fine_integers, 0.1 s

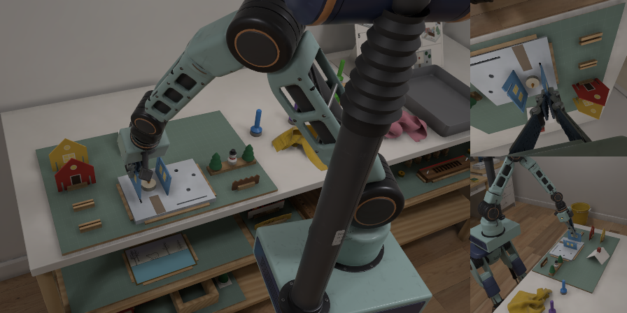R 392 377 94, 42 13 -90, -20 98 5, 2. Base. Camera -451 427 884, 71 -26 -66, -27 -96 8
39203,37673,9357,-2594,26845,1320,220,0,0,0

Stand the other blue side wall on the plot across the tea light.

39412,37333,8851,-2136,26877,1222,2,-5,5,0
